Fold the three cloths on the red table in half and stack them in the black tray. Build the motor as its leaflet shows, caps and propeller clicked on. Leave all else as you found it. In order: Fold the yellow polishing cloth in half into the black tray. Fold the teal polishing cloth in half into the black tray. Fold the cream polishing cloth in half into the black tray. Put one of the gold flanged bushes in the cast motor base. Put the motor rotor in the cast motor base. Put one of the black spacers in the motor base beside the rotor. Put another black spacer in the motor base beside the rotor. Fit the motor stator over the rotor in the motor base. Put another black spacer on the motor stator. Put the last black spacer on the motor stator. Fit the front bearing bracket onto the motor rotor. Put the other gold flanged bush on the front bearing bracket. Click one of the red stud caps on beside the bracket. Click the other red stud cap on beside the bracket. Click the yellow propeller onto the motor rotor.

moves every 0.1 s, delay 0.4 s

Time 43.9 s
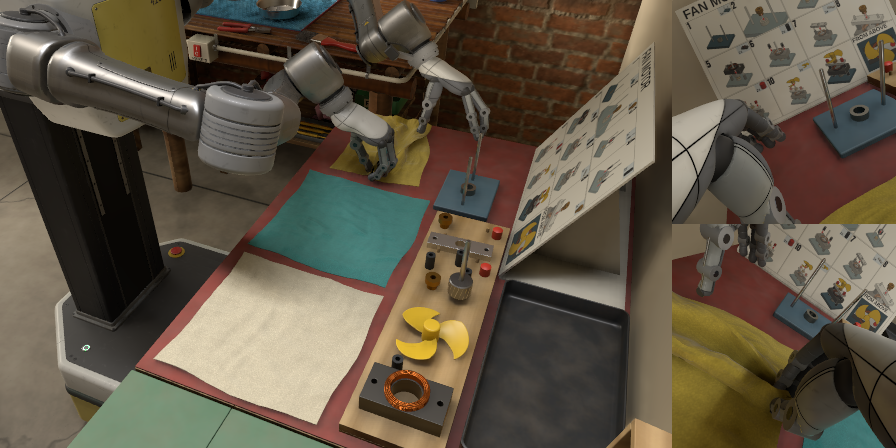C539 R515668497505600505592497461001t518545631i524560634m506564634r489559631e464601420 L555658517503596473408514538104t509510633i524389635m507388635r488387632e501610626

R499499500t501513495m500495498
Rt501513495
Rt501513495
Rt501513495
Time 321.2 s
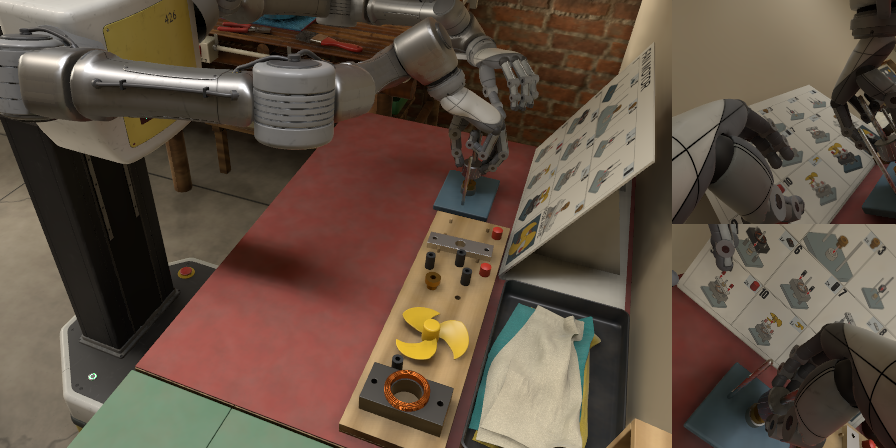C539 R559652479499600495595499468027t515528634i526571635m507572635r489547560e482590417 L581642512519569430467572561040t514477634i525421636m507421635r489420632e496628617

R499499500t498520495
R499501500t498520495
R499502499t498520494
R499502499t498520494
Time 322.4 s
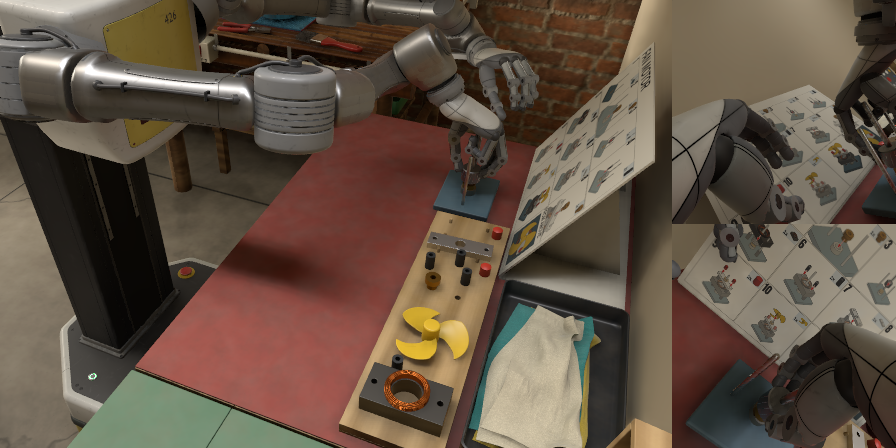C539 R559655479499600495595499468027t515528634i526571635m507572635r489547560e482592417 L581642512519569430467572561040t514477634i525421636m507421635r489420632e496628617

R499500500t498520494
Rt498520494
Rt498520495
Rt498520495
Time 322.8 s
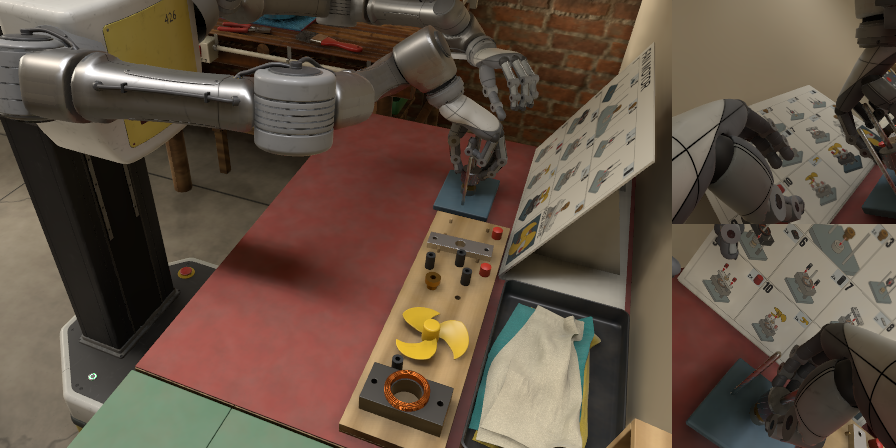C539 R559655479499600495595499468027t515528634i526571635m507572635r489547560e482592417 L581642512519569430467572561040t514477634i525421636m507421635r489420632e496628617

Rt498520495
Rt499510498i499495499m500495499
Rt500500499i500500501m500499500
Rt500499500i500501500m500501500
hold
Ri500501499m500501500
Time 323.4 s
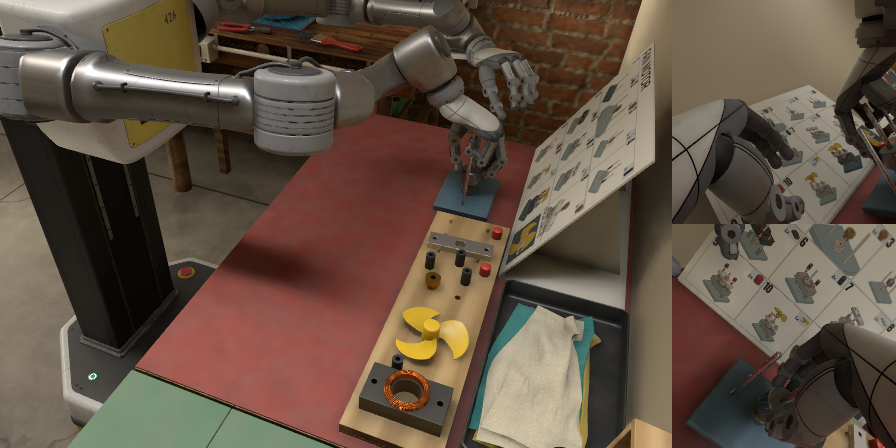C539 R559655479499600495595499468027t515528634i526571635m507572635r489547560e482592417 L581642512519569430467572561040t514477634i525421636m507421635r489420632e496628617

Rt500500499i500502500m500502500
Rt499496500i500506500m500505500
Rt499494500i500506500m500506500r500498505
Rt499496500
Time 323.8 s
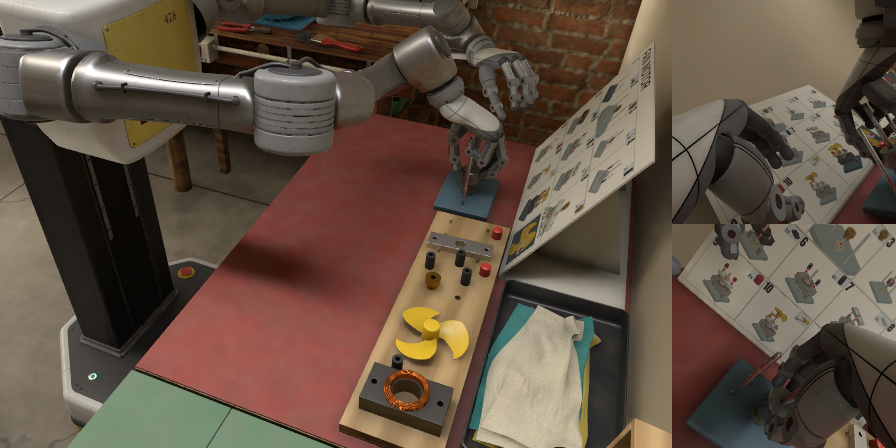C539 R559655479499600495595499468031t514526634i526573635m507573635r489547560e482593417 L581642512519569430467572561040t514477634i525421636m507421635r489420632e496628617

R498496499t500499500m500502500r500499506
R498493499r500499506
R498488500r500499505
R499483500r500499504
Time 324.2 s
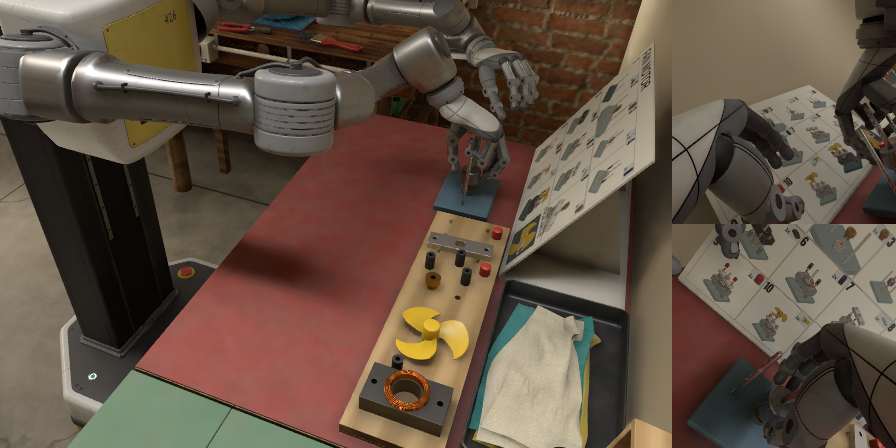C539 R559655479499600495595499468041t514522634i526578635m507579635r489546563e482593417 L581642512519569430467572561040t514477634i525421636m507421635r489420632e496628617

R499477499r500499502
R499473499e499483501
R499467499e499480502
R499463500t500501500m500499500e498479502
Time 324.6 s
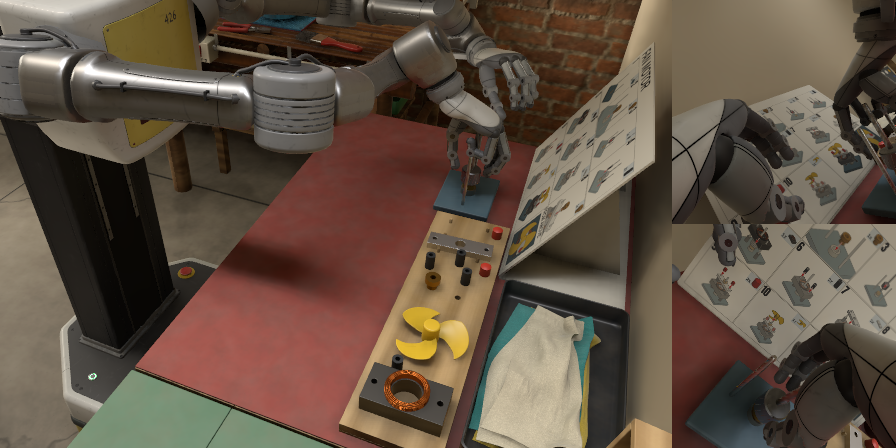C539 R559653479499600495595499468042t514522634i526579635m507580635r489544569e482591417 L581642512519569430467572561040t514477634i525421636m507421635r489420632e496628617

R497463494i500499500e497480498
R496466486i499500500e494480491
R494476475t500502500m500499500e492487482
R492487468t501508499i500497500m500496499r500500499
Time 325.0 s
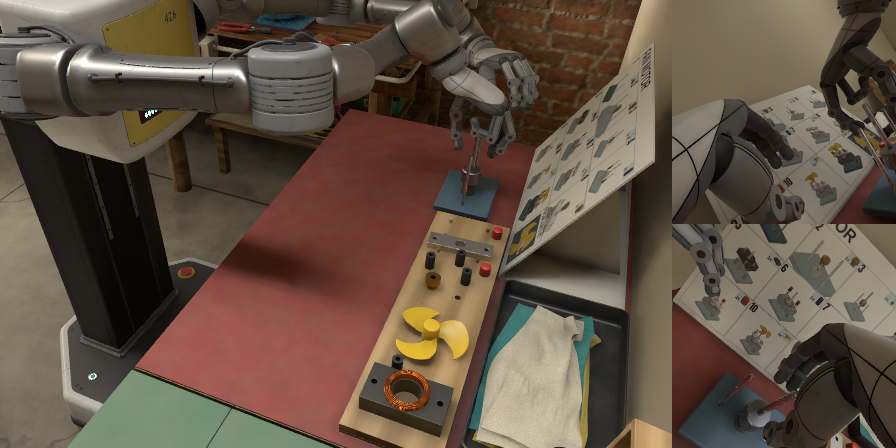C539 R559641479499600495595499468042t514522634i526579635m507580635r489543571e482585417 L581642512519569430467572561040t514477634i525421636m507421635r489420632e496628617

R492498463499499501500t500502500i501499500m500498500r499500500
R492503461t500503500i500499500m500498500r499500500
R492506460t500498500m500501500r500500501
R491508460499500501500t500501500i500499500m500499500
